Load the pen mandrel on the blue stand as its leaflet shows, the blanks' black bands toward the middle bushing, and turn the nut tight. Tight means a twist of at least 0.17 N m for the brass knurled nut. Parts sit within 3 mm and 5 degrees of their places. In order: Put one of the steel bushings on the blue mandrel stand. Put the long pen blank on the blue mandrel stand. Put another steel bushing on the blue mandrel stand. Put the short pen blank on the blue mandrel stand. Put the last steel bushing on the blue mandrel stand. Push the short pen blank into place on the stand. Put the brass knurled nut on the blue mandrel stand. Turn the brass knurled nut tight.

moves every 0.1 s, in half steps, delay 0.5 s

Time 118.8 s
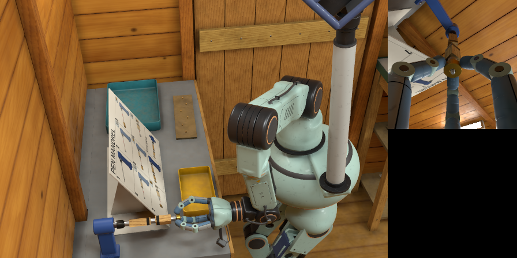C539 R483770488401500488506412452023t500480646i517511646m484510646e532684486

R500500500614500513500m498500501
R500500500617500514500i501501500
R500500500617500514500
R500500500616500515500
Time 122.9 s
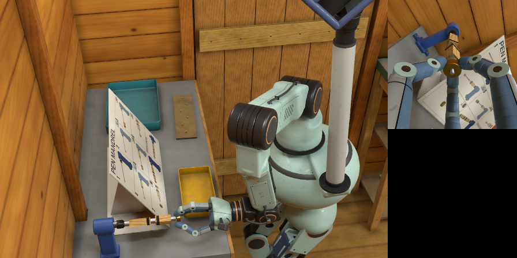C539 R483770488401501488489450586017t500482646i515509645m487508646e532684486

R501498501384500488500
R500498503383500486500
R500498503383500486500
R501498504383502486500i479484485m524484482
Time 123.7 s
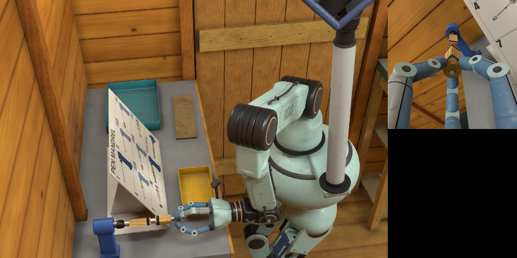C539 R483770488401500487496595531017t500483646i514510645m487508646e531685485

R501500504383500486500
R501500504382500485500
R500502503384500485500
R500502503383500486500
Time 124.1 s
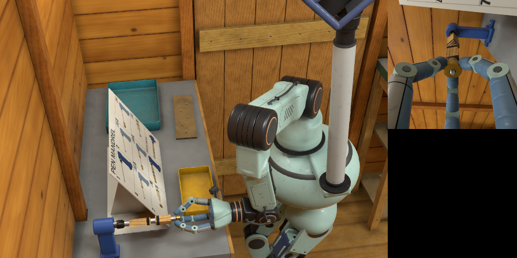C539 R483770488401500487507584446017t500483646i515510646m487508646e532685485

R500502503382500485500
R500502503384500485500
R501502501384500485500
R501502501391500487500i478483484m523483482
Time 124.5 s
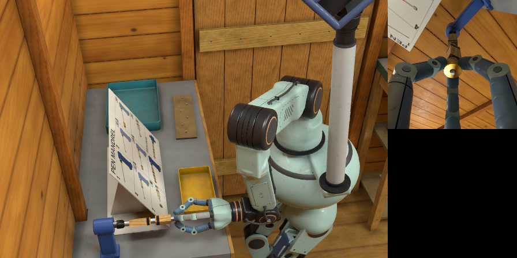C539 R483770488401500487513511401017t500483646i515510646m487508646e531684486

R501502501432500492500
R500502500475500496500
hold
hold
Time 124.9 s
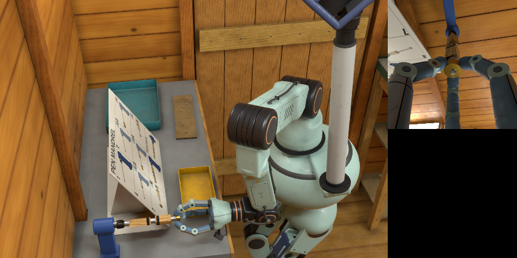C539 R483770488401500488509430429017t500483646i515510646m487508646e531684486

R501500499503500500500t500516492i483487489m517486488
R503500500508500500500t500506498i494495497m506495497
R501502501525500504500t500499500i501501500m499501500
R500502500547500506500t500497500i503501500m498502500
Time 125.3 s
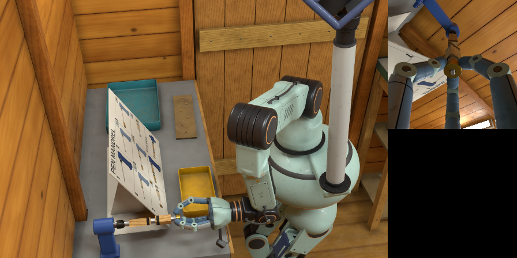C539 R483770488401500488504407464017t500483646i515509646m487508646e531684486

R500500500578500510500t500495500i504502500m496502500
R500500500602500512500t500494500i506501500m494504500
R500500500613500512500m494503500
R500500500616500512500i502500501m496502500
R500500500617500514500
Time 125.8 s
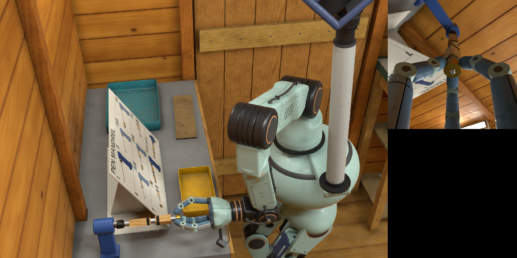C539 R483770488401500488505410457020t500482647i516511646m486509647e532684486

R500500500616500515500i499500500
R500500500614500513500
R500500500614500513500
R500500500617500514500
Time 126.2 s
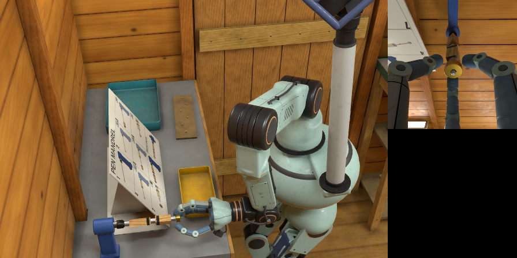C539 R483770488401500488511460409032t500476647i521512646m480512647e531684486

R500500500614500513500
R500500500617500514500
R500500500617500514500
R500500500614500513500
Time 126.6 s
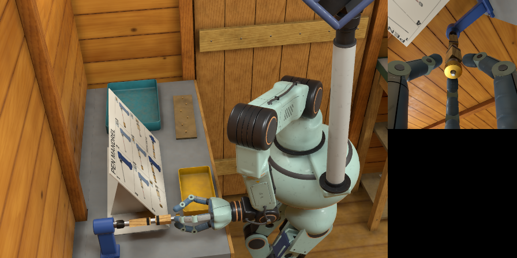C539 R483770488401500488511545411033t500475647i521512647m478513647e531684486

R500500500616500515500
R500500500617500514500
R500500500617500514500
R500500500617500514500
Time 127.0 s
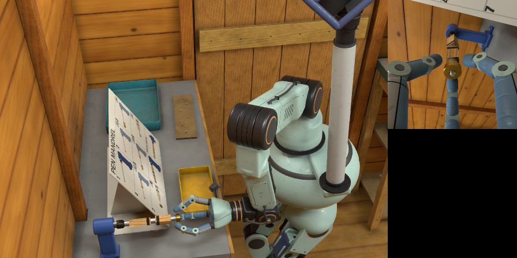C539 R483770489401500488503598479033t500475647i521512646m478513647e531684486

R500500500617500514500
R500500500616500512500
R500500500614500513500
R500500500616500515500
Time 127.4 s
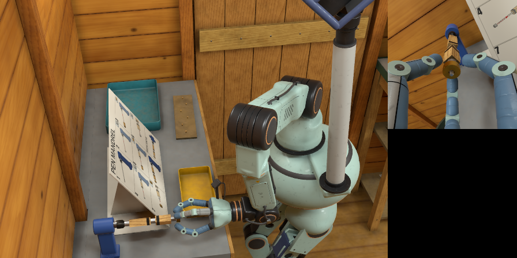C539 R483770488401500488493579561033t500475647i521512646m478513647e531684486

R500500500616500512500
R500500500616500512500
R500500500617500514500
R500500500614500513500
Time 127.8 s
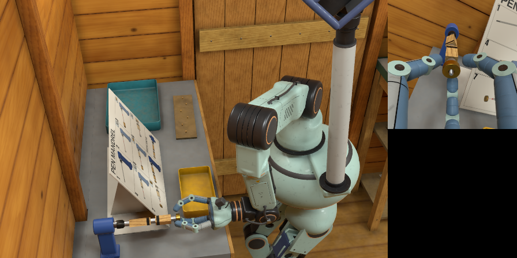C539 R483770488401500488488514598033t500475647i521512646m478513647e532684486

R500500500607500512500
R500500500568500508500
hold
R500500500503500500500
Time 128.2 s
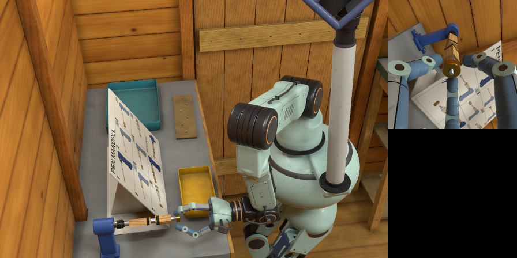C539 R483770488401500488492425565033t500475647i521512646m478513647e532684486

hold
Rt500505500i496498500m505497500
R500500500497500500500
R500500500496500498500t500505500i496498500
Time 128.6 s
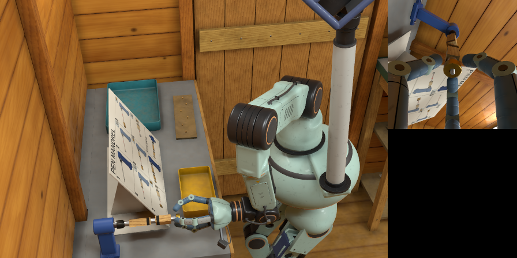C539 R483770488401500488500400499033t500475647i521512646m478513647e531684486

R500500500493500498500t500505500i496497500m505497500
R500500500490500498500t500505500i496497500m505497500
R500500500484500498500t500501500i501500500m505497500
R500500500470500498500t500505498i495497498m505497498
R499500499435500492500t500513493i484491491m514491491
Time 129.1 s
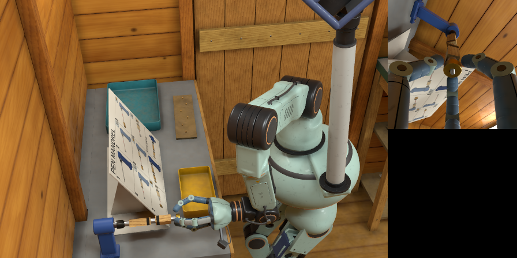C539 R483770488401500488500400498027t500479647i519511646m481511647e531684486

R499500499401500488500t500518491i479489488m518488487
R500500500387500488500t500518491i479488488m519488487
R501500499382500488500t500519490i478487486m521487486
R501498499382500488500t500521488i476486484m523486484
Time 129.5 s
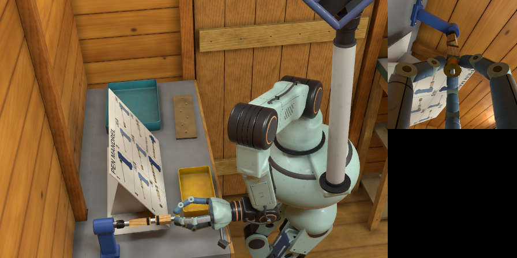C539 R483770488401501488499400506021t500481648i518510647m485509648e532684486

R500498500384500488500t500522488i475485483m524485483
R500498500383500486500
R501498501383500486500
R501498501382500488500
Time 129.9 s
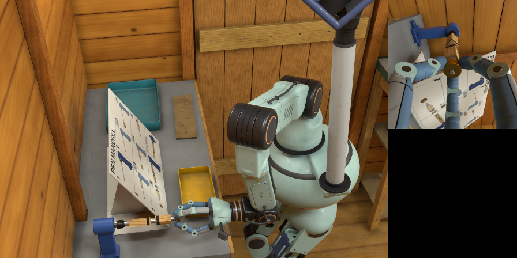C539 R483770489401500488492424565018t500482647i516509646m487508646e531684486

R501498501382500488500
R501498501382500485500
R501498501384500485500
R500498503384502488500i477483483m525485482
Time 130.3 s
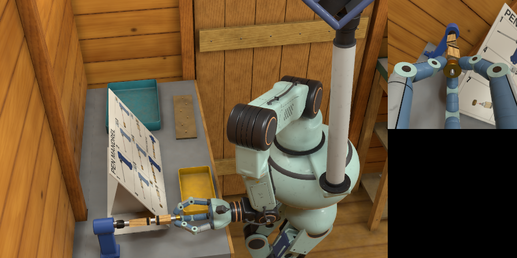C539 R483770488401500488488503599017t500483646i515509646m487508646e531685486

R501498504383502486500
R501498504382500485500
R501498504380500486500
R501500504383502486500
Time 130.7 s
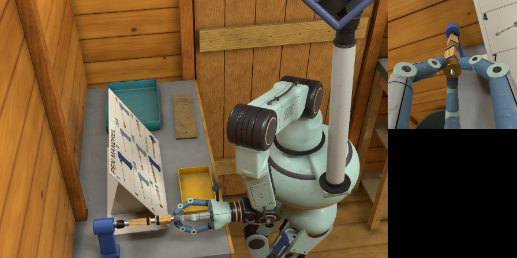C539 R483770488401501487493580559017t500483646i515510646m486508646e531684486

R501500504384502485500
R501500504383500486500
R501500504380500486500
R501502504382500485500
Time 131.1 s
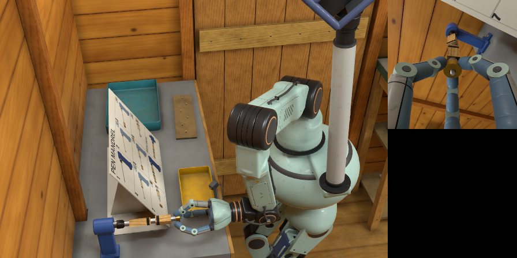C539 R483770488401500487502599488017t500483646i515509646m487508646e531684486

R500502503384500485500
R500502503384500485500
R501502501382500485500
R501502501383500486500
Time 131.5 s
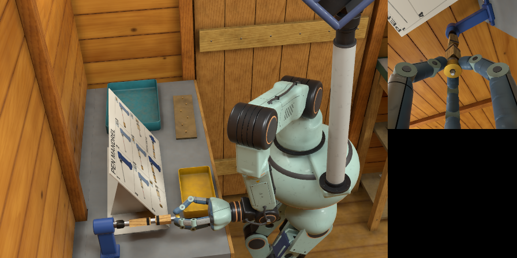C539 R483770488401500488511543411017t500483646i515509646m487509646e531684486

R501502501393500488500m523484482
R501502501434500491500
R501502499477500496500
hold
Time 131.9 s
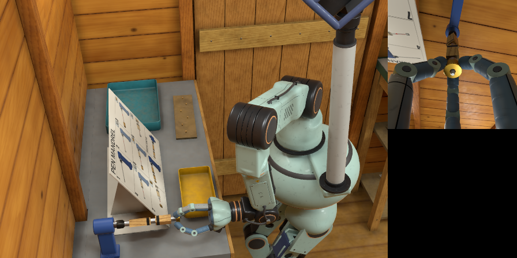C539 R483770488401500488511456411017t500483646i516509646m487509646e531684486

hold
R500500500500500500500
hold
hold
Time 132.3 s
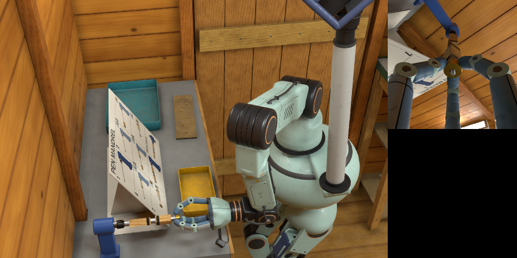C539 R482770488401500488504407462017t500483646i516509646m487508646e531684486

hold
R500500500i476483483m522484483
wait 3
R501500499503500500500t500516492i482488489m516488489
R501502499507500502500t500505498i495496497m505496497
R503502500524500502500t500499500i501501500m499501500
R501502501545500504500t500497500i503501500m498502500
R500500500576500508500t500495500i505501500m496503500
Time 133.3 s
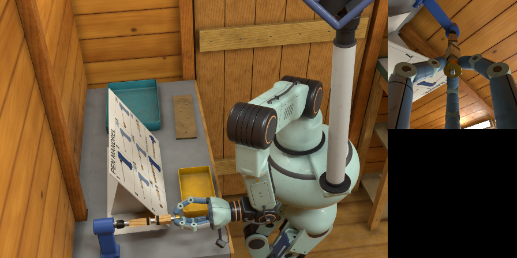C539 R482770488401500488504407464017t500483646i516509646m487508646e531684486

R500500500602500512500t500494500i506502500m494503500
R500500500614500513500i503502500m494503500
R500500500617500514500t500498500i501501500m496502500
R500500500617500514500m499500500
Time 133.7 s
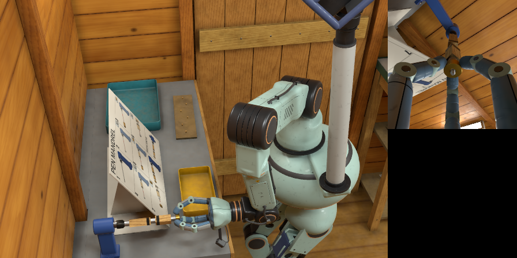C539 R483770488401501488505412452021t500481647i517511646m485509646e531684486

R500500500614500513500
R500500500614500513500
R500500500616500512500
R500500500614500513500
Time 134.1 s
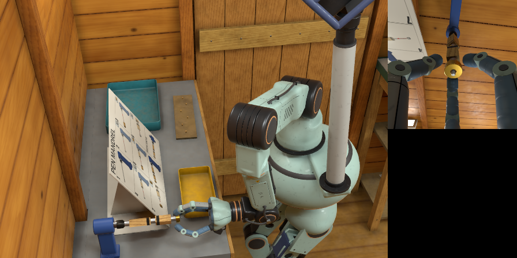C539 R483770488401500488511471405033t500476647i522513646m479512646e531684486

R500500500616500515500
R500500500617500514500
R500500500616500512500
R500500500617500514500
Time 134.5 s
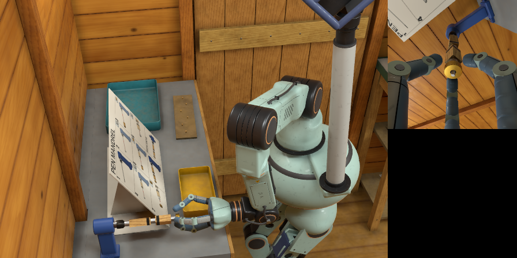C539 R483770488401500488510555417033t500475647i522513646m479512646e531684486

R500500500616500515500
R500500500617500514500
R500500500617500514500
R500500500614500513500
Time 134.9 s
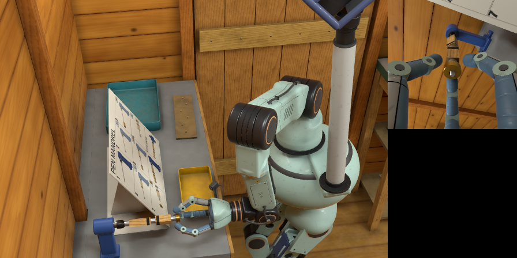C539 R483770488401500488503597478033t500475647i522513646m479512646e531684486

R500500500614500513500
R500500500616500512500
R500500500617500514500
R500500500614500513500
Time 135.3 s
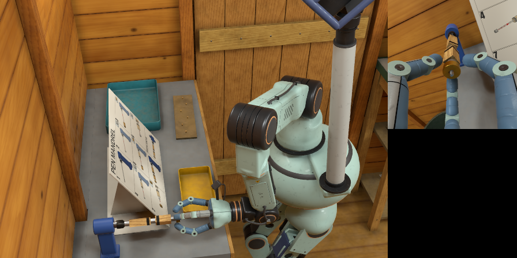C539 R483770488401500488492572569033t500475647i522513646m479512646e531684486

R500500500614500513500
R500500500616500512500
R500500500616500512500
R500500500616500512500
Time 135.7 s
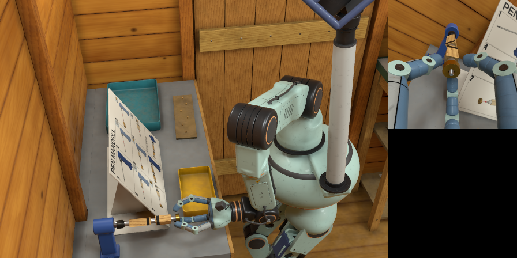C539 R483770488401500488488503599033t500475647i522513646m479512646e531684486

R500500500609500513500
R500500500568500508500
R500500500524500502500
hold
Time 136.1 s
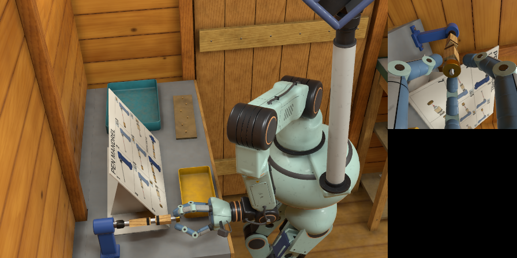C539 R483770488401500488493418557033t500475647i522513646m479512646e531684486

hold
R500500500497500500500t500505500i496498500m504498500
R500500500494500500500
R500500500493500498500t500505500i496498500m504498500
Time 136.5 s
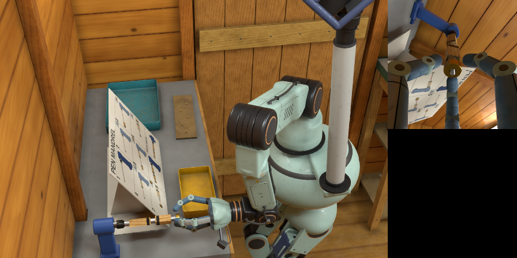C539 R483770488401500488500400498033t500475647i522513646m479512646e531684486

R500500500490500498500t500505500i496498500m504498500
R500500500483500499500t500505500i496498500m504498500
R500500500472500496500t500500499i499499500m504498500
R499500499438500492500i501500500m504497500
R499500499408500490500t500513494i486492493m512492493
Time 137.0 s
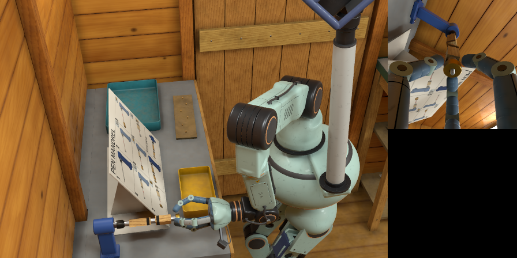C539 R483770488401500488500400500027t500479647i519511646m481511646e531684486

R500500500394500487500t500523489i475486484m523486484
R501500499390500488500t500531482i466481473m532480472
R501498499390500488500t500530481i467480473
R501498499390500488500t500530482i469480474
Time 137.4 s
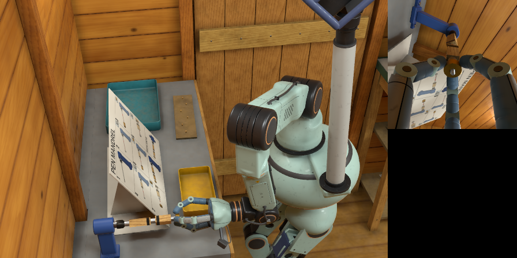C539 R483770488401500488499400510022t500482648i517510647m484509647e531684486

R501498501390500488500i470479475
R501498501393500488500i470478475
R501498501390500488500
R501498501391500487500
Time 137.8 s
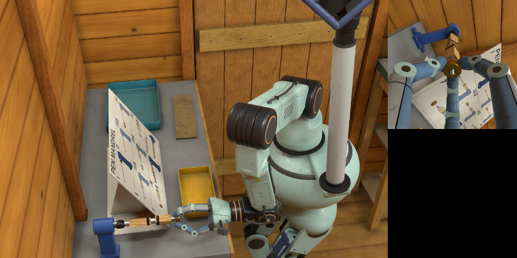C539 R482770488401501488491429570018t500482646i515509646m487508646e531684486

R501498501391502487500
R501498501396502488500t500529482i471477474m533482472
R501498501413502492500
R501498501434500494500
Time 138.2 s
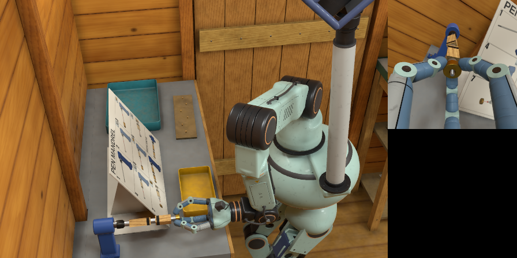C539 R482770488401501487488514598017t500483646i513510645m486507646e531684486

R503498503445500494500
R503498503446500493500
R503498503445500494500
R501498504445502494500i471476474m532480472
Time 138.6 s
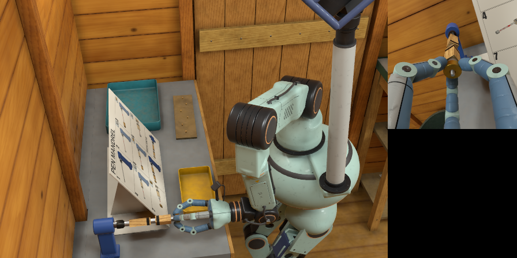C539 R482770488401501488493576565017t500483646i513510646m486508646e531684486

R501498504446502493500
R503500503448500494500
R501500504448500494500
R501500504446500493500
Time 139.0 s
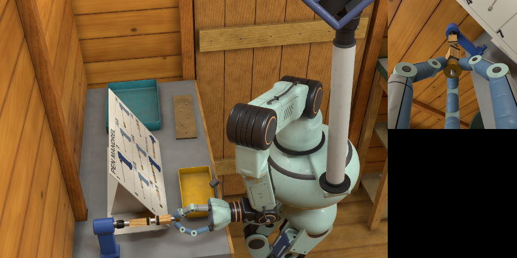C539 R482770488401500487498598520017t500483646i514510646m487508646e531684486

R501500504445500494500
R501500504446500493500
R501500504446500493500
R501500504446502493500
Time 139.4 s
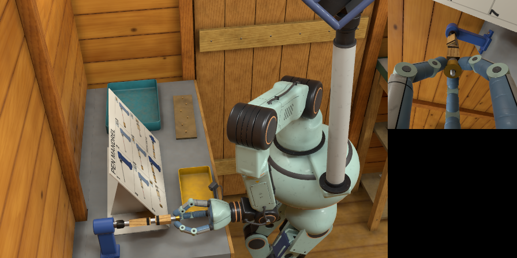C539 R482770488401500488503597474017t500483646i515509646m487508646e531684486

R503500503446502493500
R503500503446500493500
R501502504445500494500
R501502504445500494500t500529483m530479473
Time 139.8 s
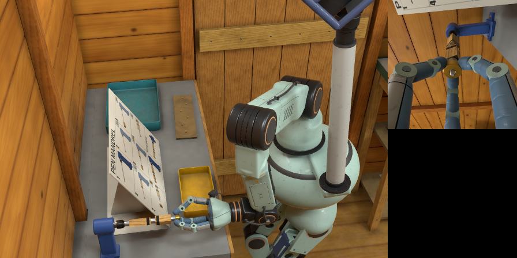C539 R482770488401500487508578438017t500483646i515509646m487508646e531684486

R503502503446500493500
R503502503446500493500
R501502501448500494500
R501502501446500493500t500529482i468481474m528475473
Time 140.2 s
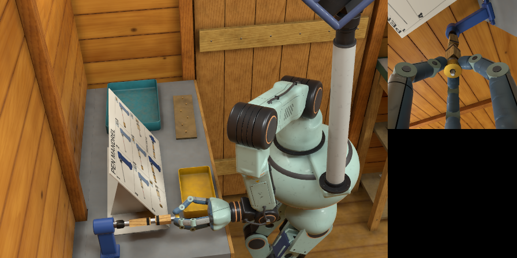C539 R482770488401500488511546412017t500483646i516508646m488509646e531684486

R503502503446500493500
R503502503445500494500i466486475m524472473
R501502501446500493500i465488475m523470474
R503502500446500493500
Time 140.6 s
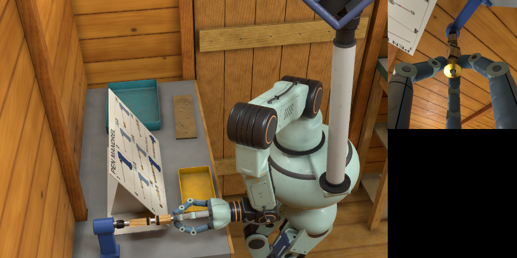C539 R482770488401500488512512401017t500483646i516507646m489510646e531684486

R503502500445498494500i464490476m521469474
R503502500448498494500
R503502500461500496500t501529482i464491476m521467473
R503502500475500496500
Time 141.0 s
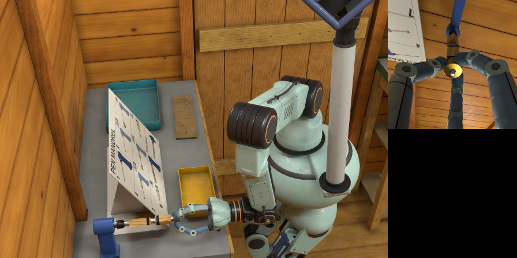C539 R482770488401500488511467406017t500483646i518502645m493513645e531684486

R503502500482500498500t501529482i463492476m520466473
R500500500500500500500
Rt501529482i463493476m520465472
Rt501529482i463493476m520465472
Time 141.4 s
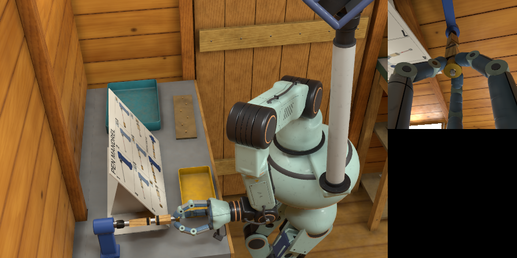C539 R482770488401500488509436424017t500483646i518502645m492513645e531684486

Rt502529482
Rt502529482i463493477m521464472
Rt502528483i465492477m521466472
Rt501514493i483494492m515482488
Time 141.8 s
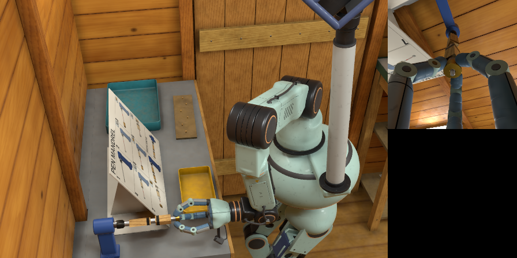C539 R482770488401500488507424435017t500483646i518503645m491512645e531684486

Rt500499500i500499500m501500500
Rt500498500i502501500m498501500
Rt500496500i503503500m496502500
Rt500489500i508509500m487504500
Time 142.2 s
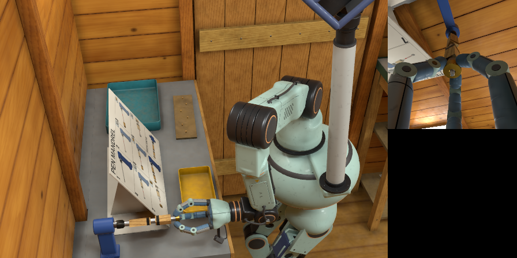C539 R482770488401501488507426433017t500483646i517504645m490511645e531684486

Rt500485499i513512500m481506500
Rt500489500i508510501m485503501
Rt500496500
Ri499502500
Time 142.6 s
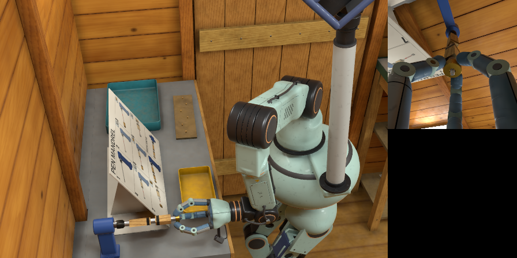C539 R482770488401500488508425434022t500480647i520504646m489514646e531684486

Rm499499500
Ri499500500
hold
R511500500
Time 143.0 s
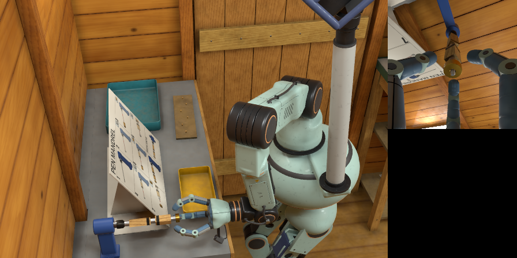C539 R482770488401500488508425434048t500467646i529514646m474518646e531684486

R528500504
R541496506
R547488506
R555476506
R565462508
R562460508
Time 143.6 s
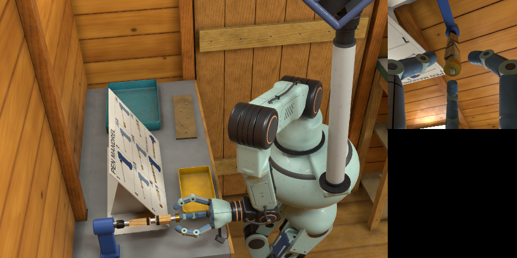C539 R484770488401500488508425434050t500467647i529516647m471517646e532684486

R552466506
R531478504
hold
hold
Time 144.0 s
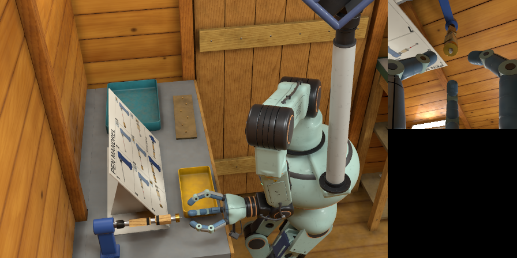C539 R495766490401501488508425434050t500467647i529516647m471517646e542682482

hold
hold
hold
hold
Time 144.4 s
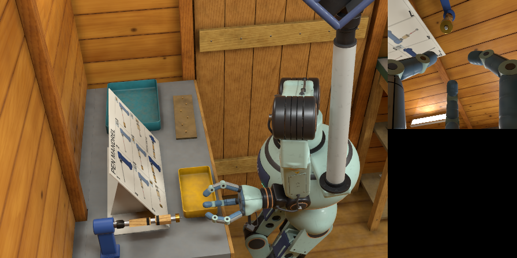C539 R505760491401501488508425434050t500467647i529516647m471517646e555675481

hold
hold
hold
hold
